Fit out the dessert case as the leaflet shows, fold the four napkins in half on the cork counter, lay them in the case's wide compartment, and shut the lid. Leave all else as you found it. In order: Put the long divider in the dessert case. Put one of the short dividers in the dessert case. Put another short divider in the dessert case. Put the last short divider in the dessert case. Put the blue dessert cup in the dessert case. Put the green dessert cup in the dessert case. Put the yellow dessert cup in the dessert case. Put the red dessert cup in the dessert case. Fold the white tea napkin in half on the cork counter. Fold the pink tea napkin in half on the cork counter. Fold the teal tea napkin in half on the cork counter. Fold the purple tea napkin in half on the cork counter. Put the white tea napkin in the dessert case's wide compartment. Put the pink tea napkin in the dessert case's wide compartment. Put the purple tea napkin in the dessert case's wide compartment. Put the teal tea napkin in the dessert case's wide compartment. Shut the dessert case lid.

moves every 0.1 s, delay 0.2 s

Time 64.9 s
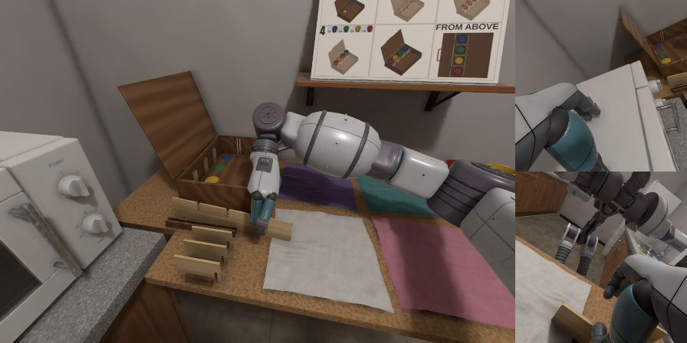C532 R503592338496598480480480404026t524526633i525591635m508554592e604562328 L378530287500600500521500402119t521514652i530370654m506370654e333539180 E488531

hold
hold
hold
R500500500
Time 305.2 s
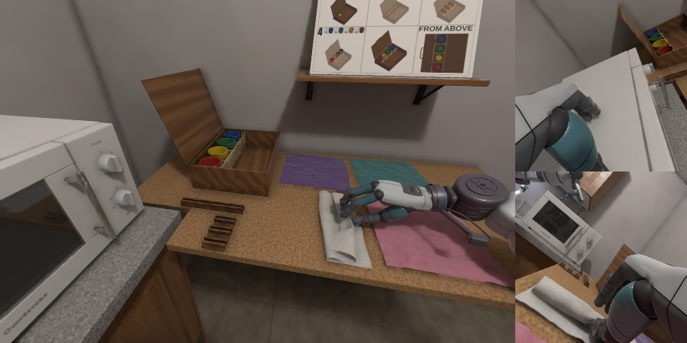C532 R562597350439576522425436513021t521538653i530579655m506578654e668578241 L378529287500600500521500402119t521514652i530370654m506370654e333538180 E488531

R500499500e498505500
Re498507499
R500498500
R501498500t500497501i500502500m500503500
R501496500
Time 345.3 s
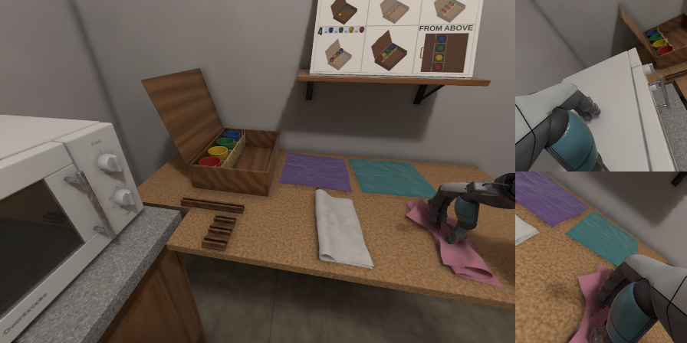C532 R619601344500600494520506598045t521525653i530590654m506590655e675541222 L378529287500600500521500402119t521514652i530370654m506370654e333538180 E488531

Rt500504500i500496500m500495500
Ri500496500m500495500
Rt500504500i500496500m500495500
Rt500504500i500496500m500495500
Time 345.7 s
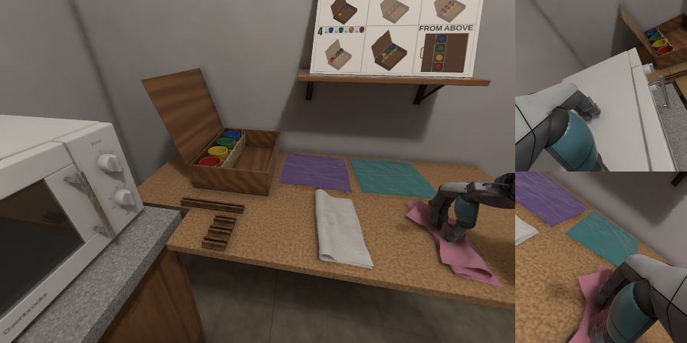C532 R619601344500600494520506598033t521531653i530585654m506584655e675541222 L378529287500600500521500402119t521514652i530370654m506370654e333538180 E488531

Rt500504500i500496500m500495500
Rt500504500i500496500m500495500
Rt500504500i500496500m500495500
Rt500504500i500496500m500495500
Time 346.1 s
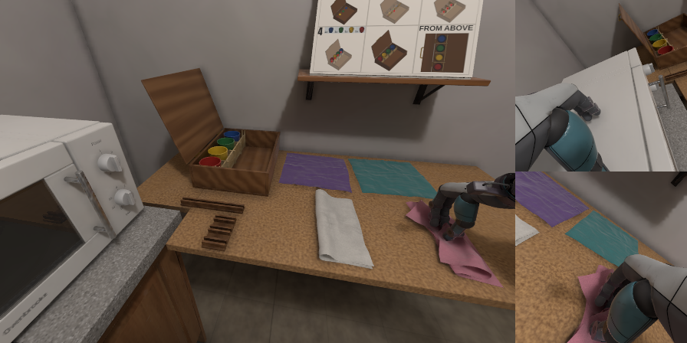C532 R619601344500600494520506598023t522535653i530580654m506578655e675541222 L378529287500600500521500402119t521514652i530370654m506370654e333538180 E488531

Rt500504500i500496500m500495500
Rt500504500i500496500m500495500
Rt500504500i500496500m500495500
Rt499504500i500496500m500494500
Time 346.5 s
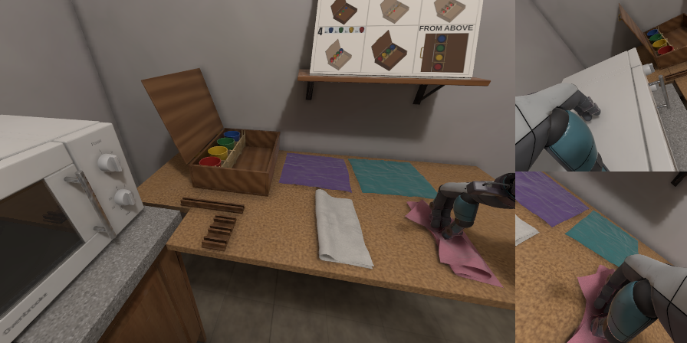C532 R619601344500600494520506598014t522539653i530576654m506572655e675541222 L378529287500600500521500402119t521514652i530370654m506370654e333538180 E488531

Rt499504500i500496500m500494500
Rt500505500i500495500m500494500
Rt500505500i500495500m500495499
Rt500505500i500495500
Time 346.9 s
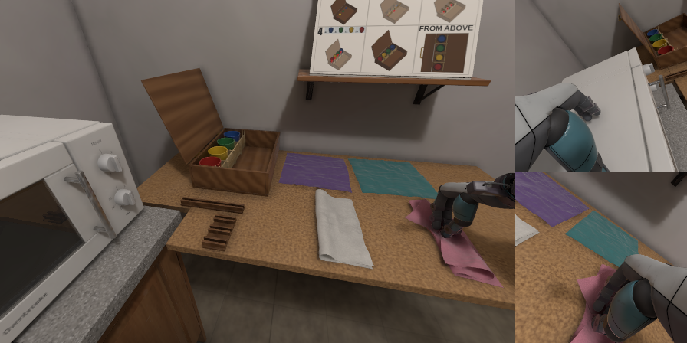C532 R619601344500600494520506598003t521545653i530570655m506565655e675541222 L378529287500600500521500402119t521514652i530370654m506370654e333538180 E488531

Rt500506500i500495500
Rt500507499i500494499
Rt500504499
Rt501510497i499494498m500496498
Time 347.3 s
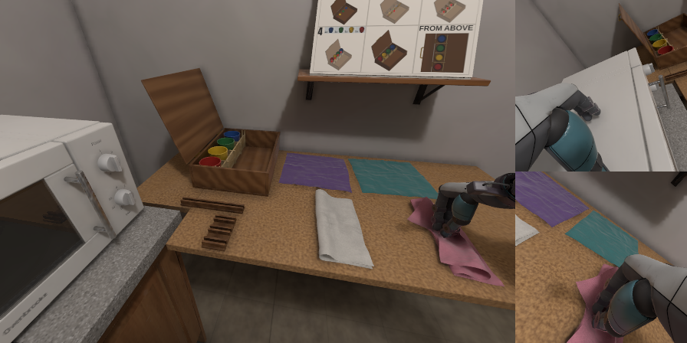C532 R619601344500600494520506598000t521547654i530567655m506563655e675541222 L378529287500600500521500402119t521514652i530370654m506370654e333538180 E488531

Rt501515495i499491497m500494498
Rt502519494i499489496m501493497
hold
Rm501494497
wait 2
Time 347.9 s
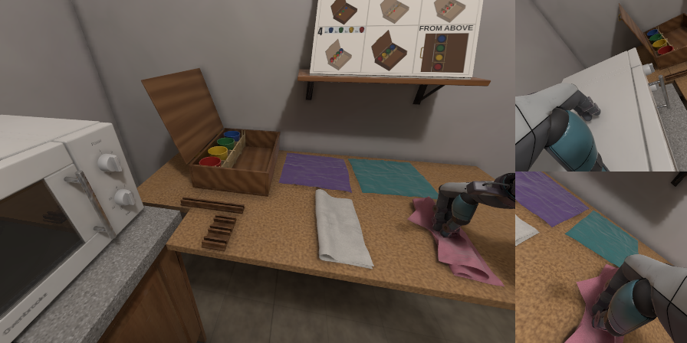C532 R619601344500600494520506598000t521547654i530565655m506562655e675541222 L378529287500600500521500402119t521514652i530370654m506370654e333538180 E488531

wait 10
R500498500
R500496500
R500494500
R500492500
R500491500e500505501
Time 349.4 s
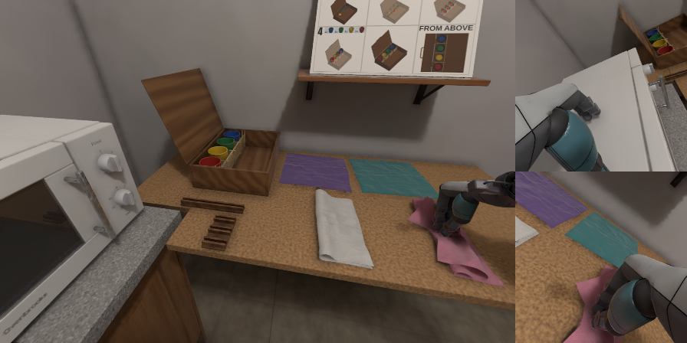C532 R619600344500600494520506598000t521547654i530565655m506562655e675541222 L378529287500600500521500402119t521514652i530370654m506370654e333538180 E488531

R500491500e500503500
R500490500e500501500
R500489499501501500500e500499498
R499486499e500502499
